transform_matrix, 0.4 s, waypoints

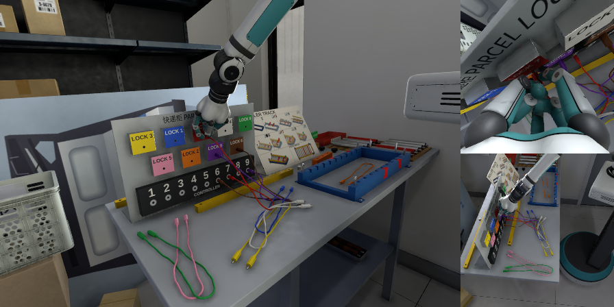R 590 532 238, 54 24 -81, -74 -32 -59, 24, tips 0 16 122, 11 1 145, -15 -20 76, 12 -15 98, -12 0 146. Base. Camera -194 640 386, 94 -23 -27, -25 -97 -7
matrix: 0.400 -0.743 0.537 0.590 -0.917 -0.323 0.236 0.532 -0.001 -0.587 -0.810 0.238; gripper: 0.024; thumb: 0.000 0.016 0.122; index: 0.011 0.001 0.145; middle: -0.015 -0.020 0.076; ring: 0.012 -0.015 0.098; little: -0.012 0.000 0.146
base: 0.000 0.000 0.000

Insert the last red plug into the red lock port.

matrix: 0.400 -0.742 0.538 0.594 -0.917 -0.322 0.237 0.531 -0.002 -0.588 -0.809 0.239; gripper: 0.031; thumb: 0.000 0.027 0.104; index: -0.005 0.001 0.136; middle: -0.013 -0.017 0.092; ring: 0.012 -0.017 0.094; little: 0.003 0.001 0.137
